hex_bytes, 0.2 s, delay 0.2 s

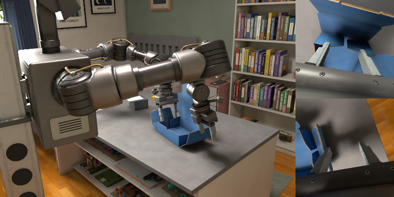R 235 501 1026, 25 96 14, 48 0 -88, 65. L 90 528 1288, 9 99 -13, 88 -1 48, 69. Base. Camera 1209, -1 31 95, 100 3 0

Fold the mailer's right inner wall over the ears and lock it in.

8136EE7BF8008008006838008008008008008005CA800800800
